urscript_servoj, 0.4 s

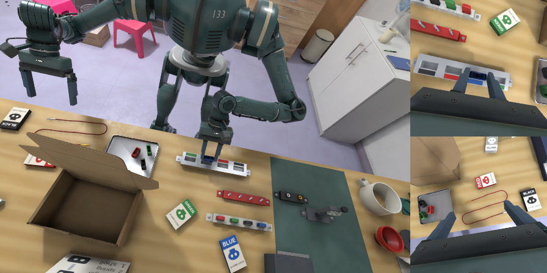R joints 26 56 -2 121 -121 101 24, 458 -358 181, 50 4 -87, 7 -100 0, 110. L joints 50 41 -62 122 -146 95 70, 464 155 70, 51 4 -86, 7 -100 -1, 39. Torso joints 338. Base. Camera 776 89 676, -54 5 -84, -19 97 18
servoj([0.4496, 0.9750, -0.0411, 2.1113, -2.1140, 1.7555, 0.4210]) # right
rq_move(0) # right
servoj([0.8751, 0.7099, -1.0874, 2.1361, -2.5426, 1.6598, 1.2172]) # left
rq_move(165) # left
set_torso([0.338])
set_base([0.000, 0.000, 0.0000])

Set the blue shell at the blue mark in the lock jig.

servoj([0.8488, 0.7128, -1.1092, 2.1198, -2.5838, 1.6171, 1.2134]) # left
rq_move(189) # left
